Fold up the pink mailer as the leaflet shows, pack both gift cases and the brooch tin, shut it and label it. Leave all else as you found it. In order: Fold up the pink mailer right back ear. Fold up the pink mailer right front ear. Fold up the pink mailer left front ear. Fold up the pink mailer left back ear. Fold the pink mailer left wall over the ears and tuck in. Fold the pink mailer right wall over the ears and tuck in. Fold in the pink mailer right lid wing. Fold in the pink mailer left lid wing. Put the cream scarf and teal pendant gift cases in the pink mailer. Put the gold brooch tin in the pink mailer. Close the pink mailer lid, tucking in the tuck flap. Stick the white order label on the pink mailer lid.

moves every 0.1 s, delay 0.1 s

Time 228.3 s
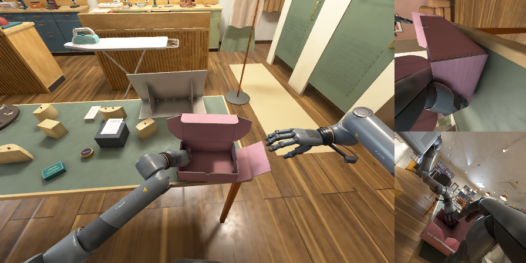C546 R580620341440579508421439503074t517503624i528591624m506596624r483596621e620583255 L483650358489562578401490494004t521454623i525433623m506433623r486433620e410618252 E503546

R514514512505505502500i499494500m500488500r501489500
R514513511505505502500t500506500i499495500m500488500r501489500
R514512511505505502500t500507500m500501500
R514513511505505502500t501513499i500494500m500502500r500496500
R512514510505505503500t501500500i500499500m500499500
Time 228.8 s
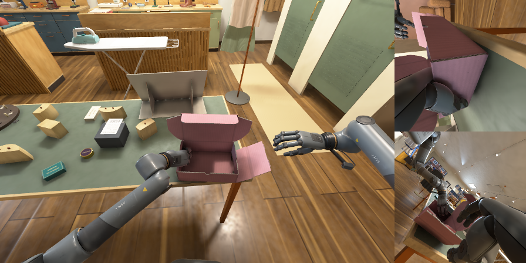C546 R588627347437575521424435504052t517516623i527581625m506587625r484582621e617587257 L483650358489562578401490494004t521454623i525433623m506433623r486433620e410618252 E503546

R510514509505505502500t500504500i500496500m500493500
R506514507504504501500t500495500i500501500m500495500
R502514505e496503506
R499515503t500496500e496502507
R497514502
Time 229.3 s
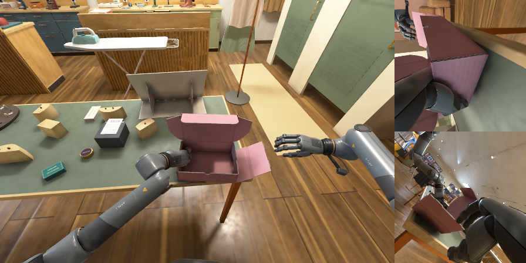C546 R591635351437572529426433505051t517514623i527581625m506581625r484581621e614590261 L483650358489562578401490494004t521454623i525433623m506433623r486433620e410618252 E503546

R496515501
R495514501
R495514501
R495514501
R489509501
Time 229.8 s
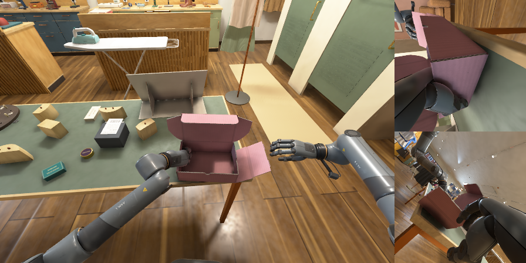C546 R588643351437572529426433505052t517513623i527581625m506581625r484581621e611593263 L483650358489562577401490494004t521454623i525433623m506433623r486433620e410618252 E503546

R477502502
R470496502
R468494502e503502491 Lt502475487m500504499
R469490502e504499493
R471485502e504499493
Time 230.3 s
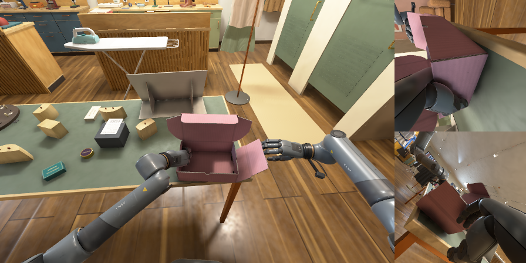C546 R574641352437572529426433505052t517513623i527581625m506581625r484581621e612595258 L483650358489562577401490494004t521454623i525433623m506433623r486433620e410618252 E503546

R473483502e504499494
R472484502e503499496
R470486502e501499498
R469489503
R469493503
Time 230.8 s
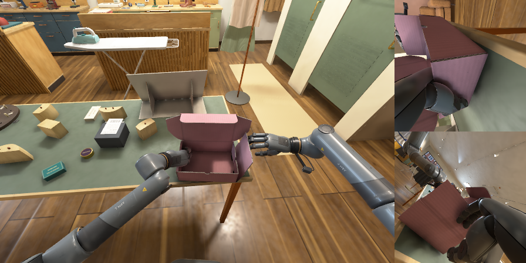C546 R558632353437573529425434505051t517513623i527581625m506580624r484581621e613595256 L483650358489562578401490494004t521454623i525433623m506433623r486434620e410618252 E503546

R468498502
R469505502e495505505
R471513503
R475517502500500497500i500505501
R482515501500500492500
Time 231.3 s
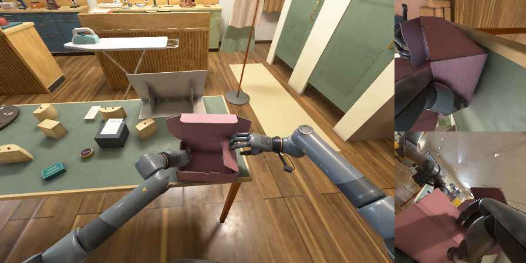C546 R542636354438573528425434505051t517513623i527580625m506581624r484581621e610598259 L483650358489562577401490494004t521454623i525434623m506433623r486434620e409618252 E503546

R488511501500500487500i500504500
R492508501499500483500i500502500
R494506501499500481500
R495506501499501480500i500499500e510475513
R497507501499501481500
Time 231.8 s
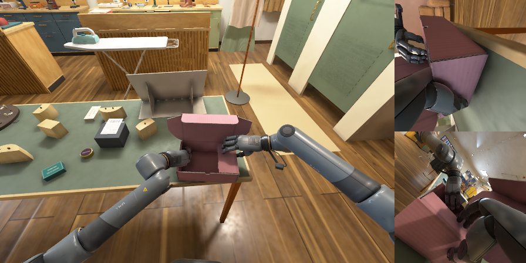C546 R538640354463589527408460506053t517513623i527583625m506581624r484581621e613589264 L483650358488562577401489493004t521454623i525433623m506433623r486433620e410618252 E503546

R499508501499500481500i500498500
R501510501499500481500
R503512501499500481500i500498500
R507517501499500481500
R508524501499500482500
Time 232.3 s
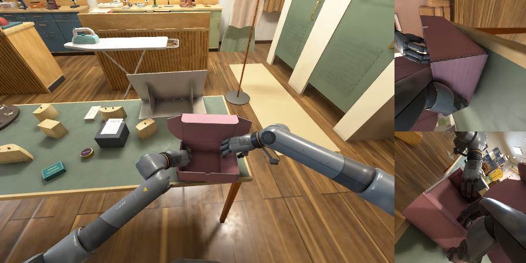C546 R541646354496597525400494507052t517513623i527582625m506581624r484581621e614582271 L483650358488562577401489493004t521454623i525433623m506433623r486433620e410618253 E503546

R507521500499500486500i500498500
R503508500500500493500
hold
R501500500
Ri500497500
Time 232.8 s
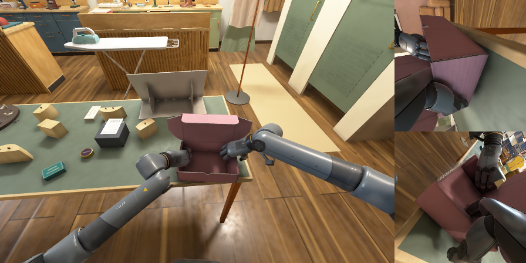C546 R543651354508597524400507507052t517513623i527582625m506581625r484581621e612582273 L483650358488562577401490494004t521454623i525433623m506433623r486433620e410618253 E503546

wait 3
R501501501t500503500i500499500m500497500r500497500
Rt500505500m500495500r500495500
Ri500499500m500499500r500495500
Rt500504500i500499500m500501500r500495500
Rt500504500r500499500
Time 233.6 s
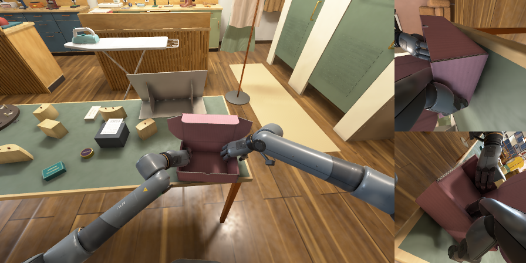C546 R543651354508597524400507507048t517517623i527583625m506581625r485577621e612582273 L483650358489562577401490494004t521454623i525433623m506433623r486433620e410618252 E503546

hold
Rt500503500
Rt500503500i500499500
hold
Rt500503500
Ri500499500
Rt500502500
Rt500502500
Rt500502500
Rt500502500
Rt499502500
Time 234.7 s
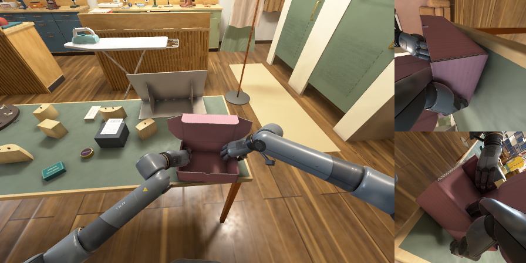C546 R543651354508597524400507507039t517527623i527583624m506582625r485577622e612582273 L483650358489562577401490494004t521454623i525433623m506433623r486433620e410618252 E503546

Rt499502500
Rt500502500
Rt500502500
Rt500502500
hold
Rt500501500
Rt500501500
hold
Rt500496500
Rt500503499i500496500m500498500r500498499
Rt501514496i499490500m500495499r500497499
Rt503524491i499484498m500492498r500496499
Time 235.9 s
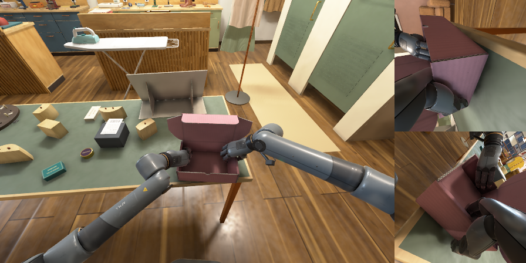C546 R543651354508597524400507507037t517529623i527583624m506582625r485577621e612582273 L483650358489562577401490494004t521454623i525433623m506433623r486433620e410618252 E503546

Rt503521492i499484498m500492498
Rt502517493i499484498m500492499r500496500
R500501501501500500500
R501500500507500500500t502517493m500493499
R501499499512500500500t503518493i499485498m500493499r500496499
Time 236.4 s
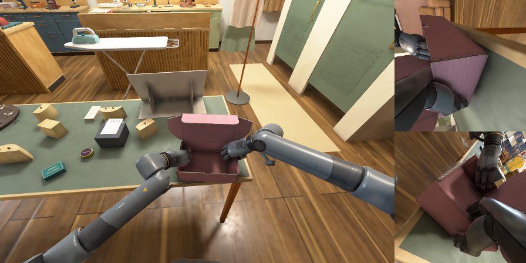C546 R543651354508596526400506507020t517539621i526577625m506576624r485573621e613582271 L483650358489562577401490494004t521454623i525433623m506433623r486433620e410618252 E503546

R501499498515500500500t503518493
R500499498516501500500
R500500499516501500500t504518492i499486497m500493498r500497500
R500500499516500499500
R499500499516500499500
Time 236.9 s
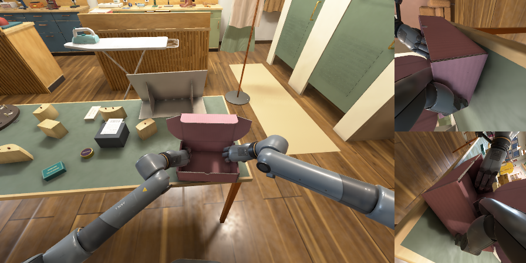C546 R544650354508587549401504509015t516542620i526573624m506573624r485571620e617584263 L483650358489562578401490494004t521454623i525433623m506433623r486433620e410618252 E503546

R498500498516500499500t504518493r500497500
R499501498514500499500t504518492
R499502499512499499500t504519491m500496499r500497500
R498502500510499500500t503520491i499488498r500497499
R498503501508500500500
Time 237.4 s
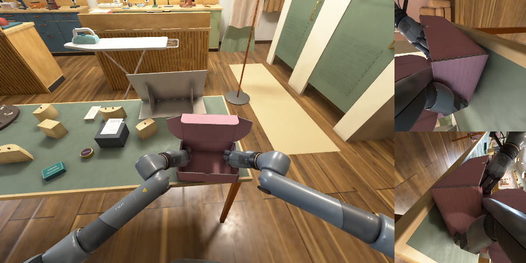C546 R544650353510571570401504510011t519542621i526570624m506569623r486567621e615594250 L483650358489561578401490494004t521454623i525434623m506433623r486433620e410618252 E503546

R498505501507500499500
R499506501507499499500t501522490i499490498r500499500
R499507500508499499500t501522489m500498500
R499509500509499499500t501523489r500498500
R499511501510498500500t501522490i499489497m500496499
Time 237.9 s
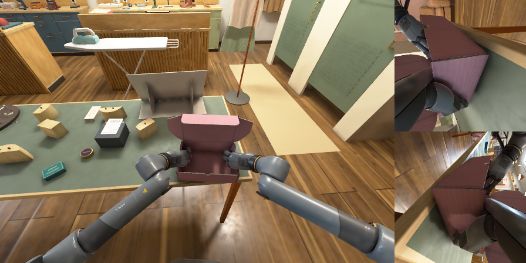C546 R544650353511566574401504512011t519541622i526569624m506568623r486566620e614597247 L483650358489561579401490494004t520454623i525434623m506433623r486433620e410618252 E503546

R499512500511498500500r500499500
R499514500512498499500r500501500
R500516500513498499500
R500517500513498499500t500523489
Rr500499500
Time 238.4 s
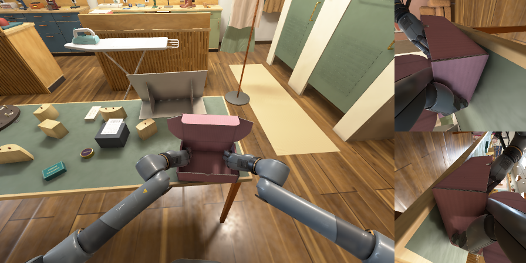C546 R544649354512562578401503512011t520539623i525567624m506566623r486566620e612600245 L483649358489560579401490494004t520454623i525434623m506433623r486433620e410618252 E503546

hold
hold
R501513501506498500500r500501500
R501509501502498501500
R501505501500498501500
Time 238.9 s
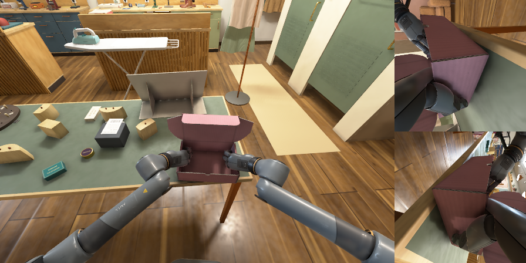C546 R544650353512565575401505513011t520540623i525567624m506566623r486565620e614598247 L483650358489561579401490494004t520454623i525433623m506432623r486433620e410618252 E503546

R502500501497499501500r500499500
R501499502493499501500t501525488i499488496m500496499r500498500
R501500502490499501500t501524489i499487496m500495499
R501501503487499501500r500498500
R501501503487500501500r500497500
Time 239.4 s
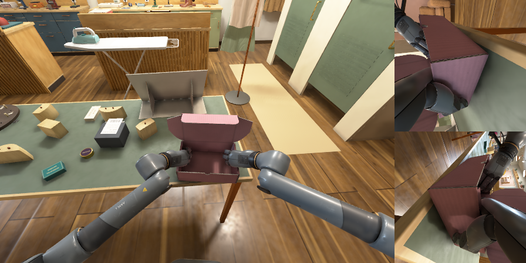C546 R544650353510577563401504511009t519542622i525568624m506567622r486566620e617588256 L483650358489562578401490494004t521454623i525433623m506432623r486433620e410618252 E503546

R500500502492500501500
R500500500497500500500
Rt502521490m500495499r500496499
hold
hold
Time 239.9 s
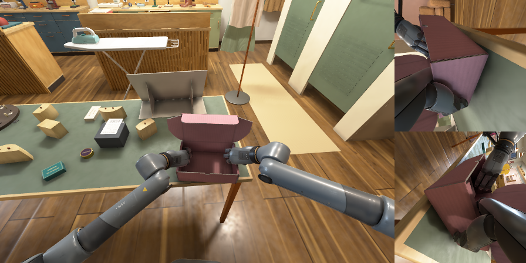C546 R544650353510582556401504510005t519544622i525565623m506565622r486565621e617585259 L483650358489562577401490494004t521454623i525433623m506432623r486433620e409618252 E503546

hold
R498501500505500500500
R498501499511500499500
R498501498514500499500
R498501498513500500500m500494499r500495498
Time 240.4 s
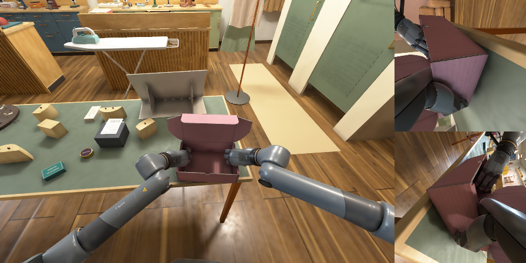C546 R544650353510576564401504511004t518544622i525565623m506565623r486565621e617591253 L483650358489562578401490494004t521454623i525433623m506433623r486433620e409618252 E503546

R498502499510500500500
R498503500508500499500
R498505500507499499500t503521490i499491498m500495498r500496499
R498506500508499500500
R499508500509499500500
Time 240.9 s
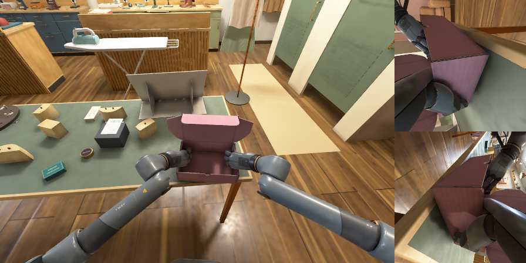C546 R544650353511568572401504512004t519543622i525564623m506564624r486564620e615595249 L483650358489561579401490494004t520454623i525433623m506433623r486433620e410618252 E503546

R499509500509499499500
R499511500510499499500t501523488m500497498r500498500
R499512499511499499500
R499513499513498499500r500497499
R499515499514498499500r500498499
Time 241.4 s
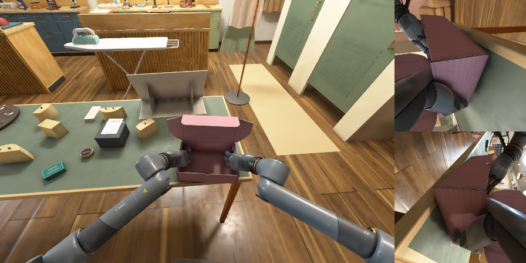C546 R544650353513564576401504513005t520542622i525563623m506564623r486563621e613599245 L483650358489561579401490494004t520454623i525433623m506433623r486433620e410618252 E503546

hold
Lt504475487i499509498m500505498
hold
R500516500511497500500r500498500
hold
